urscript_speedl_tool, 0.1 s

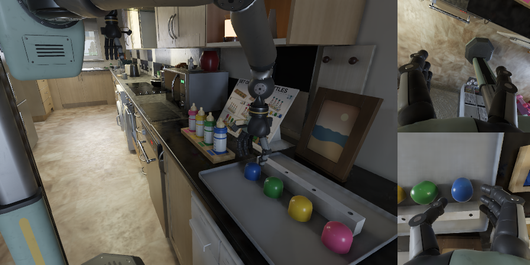R 185 336 626, 0 100 0, -41 0 91, 64, tips 0 -42 145, 23 40 146, 0 40 147, -23 40 146. L -410 31 1102, 0 100 1, 63 1 -77, 126, tips 0 76 145, 23 -74 147, 0 -74 147, -23 -74 147. Base. Camera 1331, 0 37 93, 100 0 0

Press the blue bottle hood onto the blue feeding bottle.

speedl(in_tool([0.001, -0.014, 0.084, 0.00, 0.00, 0.00]), a=5) # right
rq_move(125) # right
set_thumb([0.000, 0.000, 0.000]) # right
set_index([0.000, 0.000, 0.000]) # right
set_middle([0.000, 0.000, 0.000]) # right
set_ring([0.000, 0.000, 0.000]) # right
speedl(in_tool([0.000, 0.000, 0.000, 0.00, 0.00, 0.00]), a=5) # left
rq_move(0) # left
set_thumb([0.000, 0.000, 0.000]) # left
set_index([0.000, 0.000, 0.000]) # left
set_middle([0.000, 0.000, 0.000]) # left
set_ring([0.000, 0.000, 0.000]) # left
set_base([0.000, 0.000, 0.00])
